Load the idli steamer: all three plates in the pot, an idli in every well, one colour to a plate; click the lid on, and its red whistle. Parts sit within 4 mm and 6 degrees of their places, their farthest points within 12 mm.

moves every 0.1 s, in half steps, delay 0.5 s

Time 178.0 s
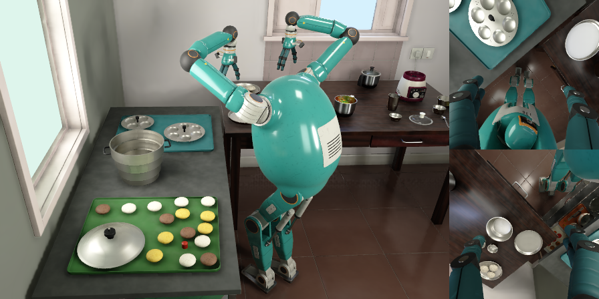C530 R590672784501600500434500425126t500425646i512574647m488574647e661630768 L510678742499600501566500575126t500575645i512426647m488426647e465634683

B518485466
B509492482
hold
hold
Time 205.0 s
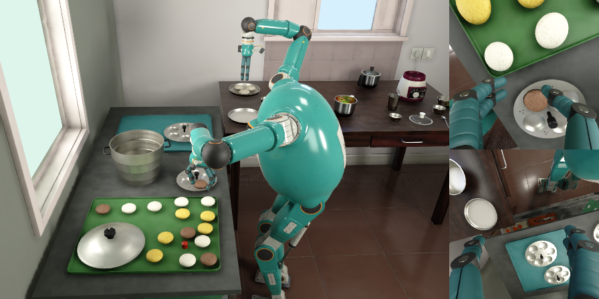C530 R529672745501600500485500401126t500425646i512574647m488574647e597630769 L479737594502600494406504534056t500537645i512463647m488464647e502661526

L512498399490466498500
L510498399490466498500
L510498399488466497500
L509498400488466497500
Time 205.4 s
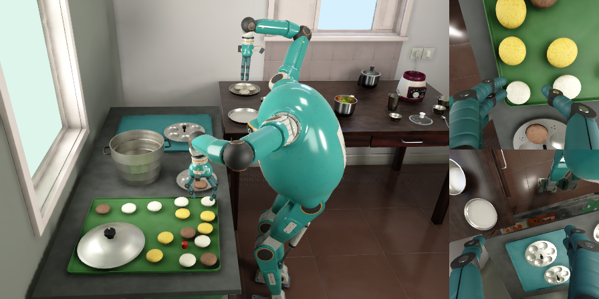C530 R529672745501600500485500401126t500425646i512574647m488574647e597630769 L481737571507599489401508507056t500537645i512463647m488464647e518655518

L508498402490466498500
L511500401490466498500
L511500401490468498500e523496498
L509500405490470498500e517500497
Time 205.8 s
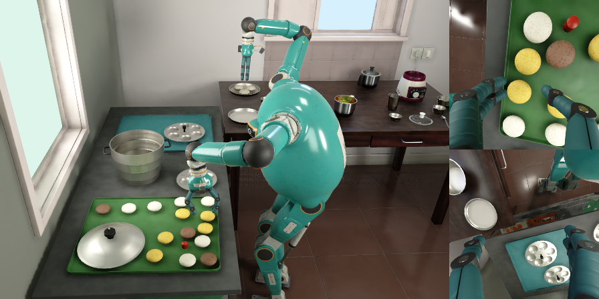C530 R529672745501600500485500401126t500425646i512574647m488574647e597630769 L484736549513598484403510480056t500537645i512463647m488464647e531649515

L508504413490470498500
L510508418490472498500
L506512435494478499500
L505514456496486498500
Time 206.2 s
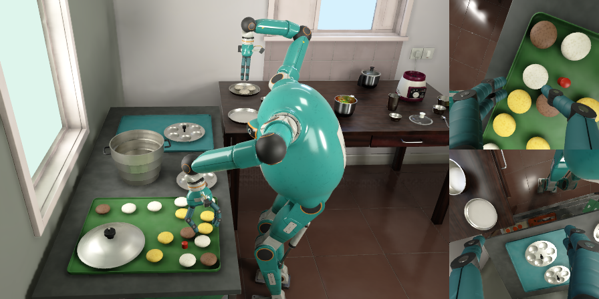C530 R529672745501600500485500401126t500425646i512574647m488574647e597630769 L486736526520596482412510454056t500537645i512463647m488464647e538647514

L502512477496494498500
hold
L500502500
hold
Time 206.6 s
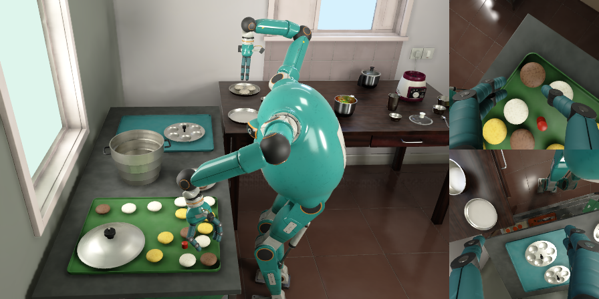C530 R529672745501600500485500401126t500425646i512574647m488574647e597630769 L488737507526595481424508436056t500537645i512463647m488464647e539647514

L500500500
L501506503t500504500i500496500m500496500
L504520506
L504532506t500504500m500496500
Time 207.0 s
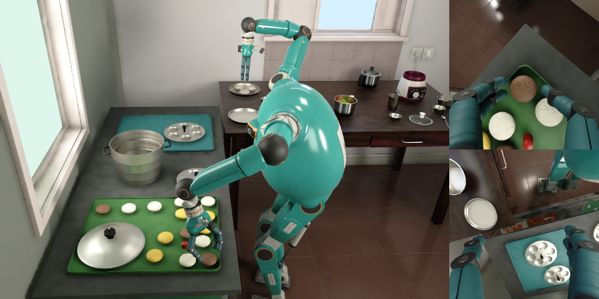C530 R529672745501600500485500401126t500425646i512574647m488574647e597630769 L489739503528594481427508432056t500537645i512463647m488464647e538648514

L503534504
L502524501500498500500
L500510500
hold
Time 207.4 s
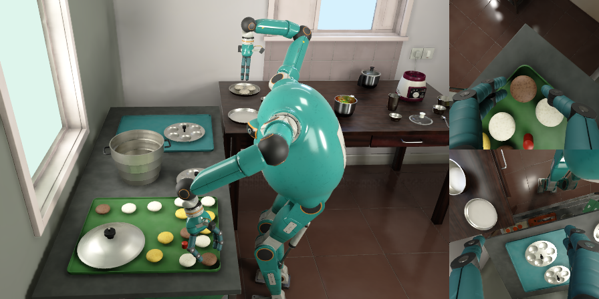C530 R529672745501600500485500401126t500425646i512574647m488574647e597630769 L489741503528594480427507432059t500539646i512462647m488463647e537648514

hold
Lt500496500i500504500m500504500
Lt500489500i500511500m500511500
Lt500496500i500503500m500503500
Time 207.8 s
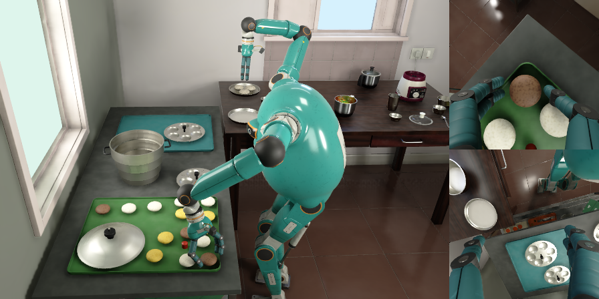C530 R529672745501600500485500401126t500425646i512574647m488574647e597630769 L490747504528594481427508432064t500541645i512460647m488460647e535649514

Lt500498500i500502500m500502500
Lt500499500i500501500m500501500
Lt500495499i500504499m500504499
Lt500497500i500503500m500503500
Lt500499500i500501500m500501500
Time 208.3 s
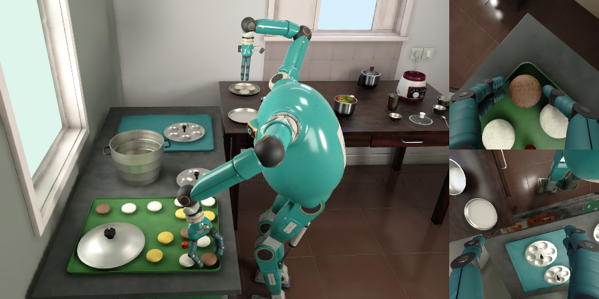C530 R529672745501600500485500401126t500425646i512574647m488574647e597630769 L489747504528594481427508432053t500536646i512465647m488465647e535649514

Lt500498500i500501500m500502500
hold
L500498500t500496500i500502500m500503500
L500484504500502500500i500502500m500504500
L496468514500504500500i500502500
L490458540500512500500t500497499m500505499
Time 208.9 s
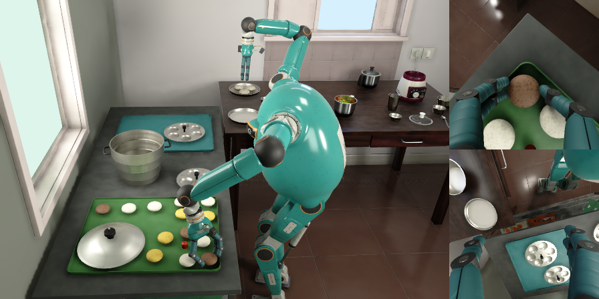C530 R529672745501600500485500401126t500425646i512574647m488574647e597630769 L490747504528594481427508432049t500533645i512468647m488467647e535649514

L483456565500522500500i500502500
L478466585500528500500m500505499
L476480599500532500500
L476490603501534498500
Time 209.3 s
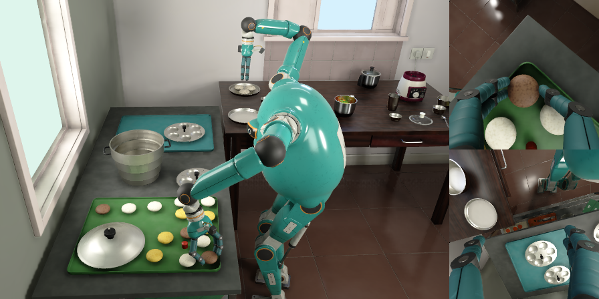C530 R529672745501600500485500401126t500425646i512574647m488574647e597630769 L489743505528594480426508433046t500532646i512470646m488467647e536648514

L476494604503534499500
L479496607502534501500
L482496609500534500500
L485494608501534498500e431522521
